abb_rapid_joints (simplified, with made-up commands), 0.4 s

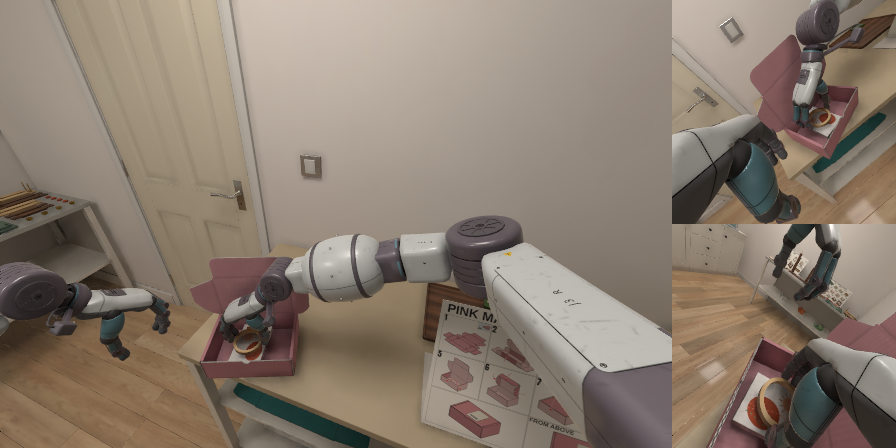R joints 92 17 -107 83 86 -31 -8, 671 173 866, 1 1 -100, 27 96 1, 76, tips 22 9 153, 30 106 154, 6 104 154. L joints 44 70 -36 110 76 -60 -5, 609 385 985, -8 4 -100, -81 57 9, 62, tips 21 -17 154, 30 -99 155, 6 -99 155. Torso joints 541. Base. Camera 153 -12 1543, 85 -11 -52, -13 -99 0
T_ROB_R: MoveAbsJ [92.1,16.8,-107.5,83.3,86.4,-31.3,-8.3], v10, fine, tool0;
T_ROB_R: g_MoveTo 76.0;
T_ROB_R: Set_thumb [21.7,8.7,153.1];
T_ROB_R: Set_index [29.7,106.2,154.4];
T_ROB_R: Set_middle [5.7,104.1,154.4];
T_ROB_L: MoveAbsJ [43.7,69.8,-36.2,109.6,75.7,-60.5,-5.2], v10, fine, tool0;
T_ROB_L: g_MoveTo 62.3;
T_ROB_L: Set_thumb [21.3,-16.7,153.5];
T_ROB_L: Set_index [29.6,-99.5,154.8];
T_ROB_L: Set_middle [5.6,-99.3,154.6];
Set_torso [541.5];
Set_base [0.0,0.0,0.0];

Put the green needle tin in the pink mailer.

T_ROB_R: MoveAbsJ [98.4,24.3,-108.9,96.3,82.6,-32.4,0.5], v300, fine, tool0;
T_ROB_R: g_MoveTo 93.3;
T_ROB_R: Set_thumb [21.7,1.5,153.1];
T_ROB_R: Set_index [29.7,114.6,154.4];
T_ROB_R: Set_middle [5.7,115.1,154.4];
T_ROB_L: MoveAbsJ [43.9,69.7,-36.1,109.7,75.6,-60.7,-5.1], v10, fine, tool0;
T_ROB_L: g_MoveTo 62.9;
T_ROB_L: Set_thumb [21.6,-16.1,153.5];
T_ROB_L: Set_index [29.6,-100.1,154.8];
T_ROB_L: Set_middle [5.7,-99.9,154.9];
Set_base [0.0,0.1,0.0];
